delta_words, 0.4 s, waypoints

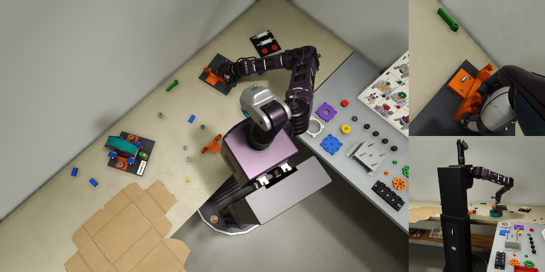R 79 1265 692, -3 100 -1, -82 -2 57, 17, tips 14 19 104, 13 58 105, 5 38 53, -9 36 47, -18 35 43. Base. Camera 1305, -1 96 29, 100 1 0

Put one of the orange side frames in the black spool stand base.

R right 0 tipaway 0 open 4t500496500i500504500m500500500r500500500l500500500 B500500500
